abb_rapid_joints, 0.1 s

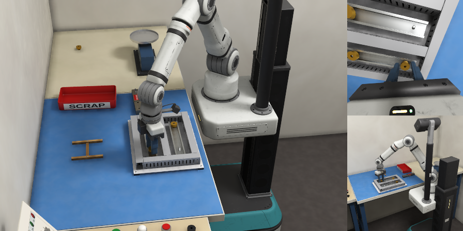R joints -50 29 102 -1 49 -146, 401 404 896, 1 -1 -100, -28 96 -1, 33. Torso joints 431. Base. Camera 529 1731 1959, -12 -81 -57, -99 15 0
MoveAbsJ [-50.1,28.7,102.4,-0.6,49.1,-145.6], vmax, fine, tool0;
g_MoveTo 32.6;
Set_torso [430.8];
Set_base [0.0,0.0,0.0];

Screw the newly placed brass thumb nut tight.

MoveAbsJ [-50.0,28.6,102.4,-0.5,49.0,-146.5], vmax, fine, tool0;
